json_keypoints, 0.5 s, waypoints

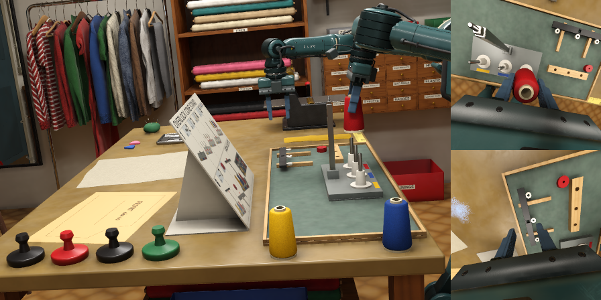R 571 -328 153, -1 -1 -100, -100 -1 1, 42. L 371 -121 200, 25 1 -97, 0 -100 -1, 45. Base. Camera 539 1387 476, 12 -96 -24, -99 -10 -10
{"right": {"points": [571.7, -327.1, 273.1, 601.8, -328.1, 152.8, 539.3, -328.6, 153.4]}, "left": {"points": [340.8, -122.5, 316.4, 370.8, -153.8, 199.9, 370.8, -88.9, 200.5]}, "base": [0.0, 0.0, 0.000]}

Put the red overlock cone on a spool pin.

{"right": {"points": [571.7, -326.5, 273.2, 601.7, -327.5, 152.9, 539.2, -327.9, 153.6]}, "left": {"points": [343.2, -130.4, 310.3, 373.5, -160.7, 194.1, 373.6, -99.4, 194.3]}, "base": [-0.1, 0.1, 0.000]}
